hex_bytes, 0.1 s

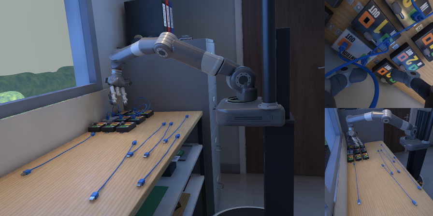R -308 260 1558, -17 97 -19, 45 -9 -89, 39, tips 0 -32 158, 30 125 157, 0 31 160, -30 124 158. Base. Camera 378, -2 19 98, 100 9 0

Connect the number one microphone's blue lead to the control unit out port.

7B28F482A77B8225CEBEB800800800800800800800800800800800800800800800
